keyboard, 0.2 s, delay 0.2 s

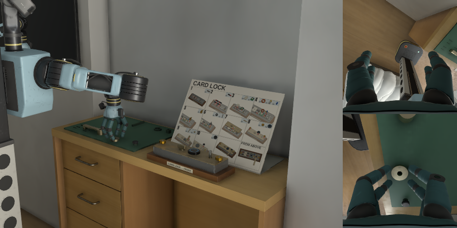R -239 580 1716, 0 100 0, 66 0 75, 35, tips 19 -26 131, 19 25 131, -19 25 131, -19 -25 131. L -702 356 1999, 0 100 0, 98 0 -21, 112, tips 19 66 131, 19 -66 131, -19 -66 131, -19 66 131. Base. Camera 613, 0 27 96, 100 0 0

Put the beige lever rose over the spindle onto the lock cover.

R> f1 x1
